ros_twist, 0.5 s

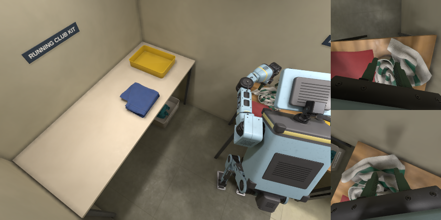R 691 -98 116, 37 15 -92, 36 -93 -1, 40. L 615 61 122, -6 2 -100, 84 -55 -6, 41. Base. Camera -514 625 1204, 54 14 -83, 25 -97 0

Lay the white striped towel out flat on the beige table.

right_twist: {linear: {x: 0.043, y: 0.022, z: -0.037}, angular: {x: 0.02, y: -0.19, z: -0.55}}
right_gripper: {position: 0.040}
left_twist: {linear: {x: 0.064, y: 0.013, z: -0.031}, angular: {x: -0.03, y: -0.08, z: -0.42}}
left_gripper: {position: 0.041}
cmd_vel: {linear: {x: 0.000, y: 0.000}, angular: {z: 0.000}}
